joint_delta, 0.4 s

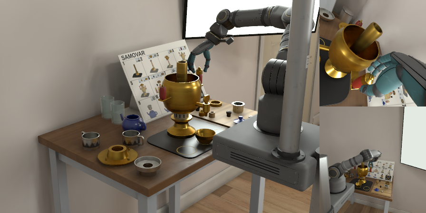R joints -101 -58 -105 85 -22 61 -67, 497 -157 238, 1 0 -100, 59 80 1, 34, tips 13 16 105, 20 62 105, 5 62 105. Torso joints 566. Base. Camera -581 1220 730, 64 -68 -35, -73 -68 -1

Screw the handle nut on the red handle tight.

R269367500157414907126500t500500500m500500500 B500500500
